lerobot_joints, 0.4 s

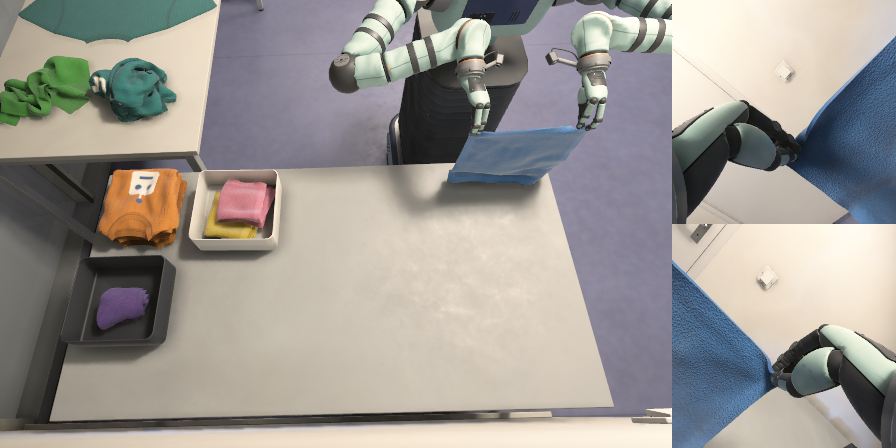R joints 74 56 -44 139 73 -129 123, 505 -126 1023, 47 0 -88, 88 0 47, 0, tips 12 37 103, 17 47 105, 4 47 104. L joints 90 63 -62 139 73 -119 131, 503 121 1021, 47 0 -88, -88 0 -47, 0, tips 11 -36 104, 19 -38 104, 2 -47 106. Torso joints 176. Base. Camera 1094 -441 1797, -42 -1 -91, 3 100 -3
{"right_j1.pos": 74.4, "right_j2.pos": 55.6, "right_j3.pos": -43.9, "right_j4.pos": 138.9, "right_j5.pos": 73.0, "right_j6.pos": -128.7, "right_j7.pos": 122.6, "right_grip.pos": 0, "right_thumb_x.pos": 12.4, "right_thumb_y.pos": 36.8, "right_thumb_z.pos": 102.8, "right_index_x.pos": 17.2, "right_index_y.pos": 46.7, "right_index_z.pos": 104.9, "right_middle_x.pos": 3.8, "right_middle_y.pos": 47.3, "right_middle_z.pos": 104.3, "left_j1.pos": 90.0, "left_j2.pos": 63.2, "left_j3.pos": -62.0, "left_j4.pos": 139.4, "left_j5.pos": 73.2, "left_j6.pos": -119.2, "left_j7.pos": 131.3, "left_grip.pos": 0, "left_thumb_x.pos": 11.4, "left_thumb_y.pos": -36.0, "left_thumb_z.pos": 104.1, "left_index_x.pos": 19.0, "left_index_y.pos": -38.4, "left_index_z.pos": 104.0, "left_middle_x.pos": 2.3, "left_middle_y.pos": -46.7, "left_middle_z.pos": 106.3, "t1.pos": 175.5, "forward.pos": 0.0, "left.pos": 0.0, "turn_left.pos": 0.0}

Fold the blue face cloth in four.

{"right_j1.pos": 71.9, "right_j2.pos": 54.9, "right_j3.pos": -44.9, "right_j4.pos": 135.8, "right_j5.pos": 65.8, "right_j6.pos": -122.5, "right_j7.pos": 117.3, "right_grip.pos": 0, "right_thumb_x.pos": 14.5, "right_thumb_y.pos": 47.5, "right_thumb_z.pos": 98.5, "right_index_x.pos": 16.6, "right_index_y.pos": 36.8, "right_index_z.pos": 101.0, "right_middle_x.pos": 4.0, "right_middle_y.pos": 43.6, "right_middle_z.pos": 102.5, "left_j1.pos": 87.2, "left_j2.pos": 62.3, "left_j3.pos": -62.6, "left_j4.pos": 136.0, "left_j5.pos": 67.1, "left_j6.pos": -114.5, "left_j7.pos": 127.0, "left_grip.pos": 0, "left_thumb_x.pos": 14.4, "left_thumb_y.pos": -51.6, "left_thumb_z.pos": 97.2, "left_index_x.pos": 16.9, "left_index_y.pos": -31.7, "left_index_z.pos": 100.7, "left_middle_x.pos": 3.5, "left_middle_y.pos": -38.7, "left_middle_z.pos": 102.5, "t1.pos": 175.5, "forward.pos": 0.0, "left.pos": 0.0, "turn_left.pos": 0.0}
